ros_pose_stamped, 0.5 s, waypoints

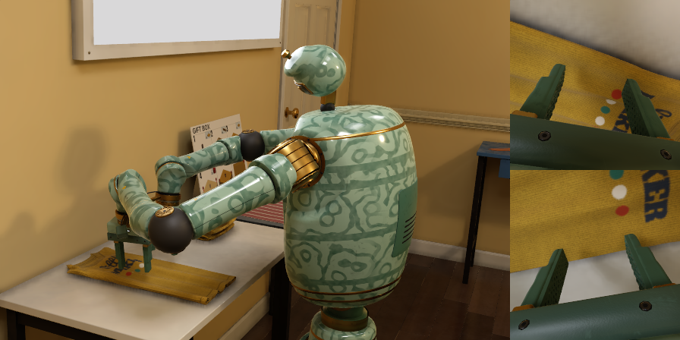R 476 158 58, -1 15 -99, 100 5 0, 61. L 462 305 62, 0 -13 -99, 98 18 -3, 61. Base. Camera -459 1536 685, 42 -87 -23, -89 -45 4
right_pose: {position: {x: 0.4758, y: 0.1577, z: 0.0576}, orientation: {x: -0.688, y: -0.722, z: -0.051, w: 0.054}}
right_gripper: {position: 0.0607}
left_pose: {position: {x: 0.4622, y: 0.3046, z: 0.0622}, orientation: {x: 0.639, y: 0.767, z: -0.051, w: 0.041}}
left_gripper: {position: 0.0608}
base: {forward: 0.0000, left: 0.0000, turn_left: 0.000}

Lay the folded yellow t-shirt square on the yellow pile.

right_pose: {position: {x: 0.4761, y: 0.1585, z: 0.0426}, orientation: {x: -0.687, y: -0.722, z: -0.051, w: 0.054}}
left_pose: {position: {x: 0.4695, y: 0.2987, z: 0.0396}, orientation: {x: 0.692, y: 0.719, z: -0.046, w: 0.045}}
